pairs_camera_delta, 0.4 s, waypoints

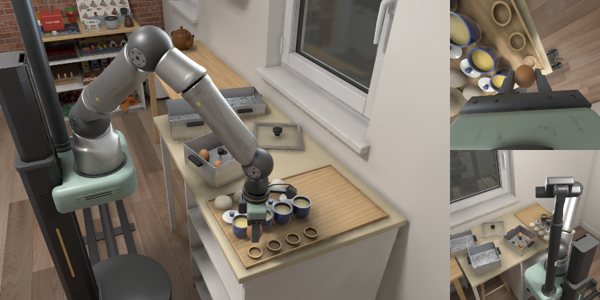R 81 221 1031, 1 84 55, -2 55 -84, 42. Base. Camera 837, -1 -84 -55

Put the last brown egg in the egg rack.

position x=-14 y=-86 z=+40 rotation rx=+0.4 ry=-0.1 rz=+0.2 grip=-5
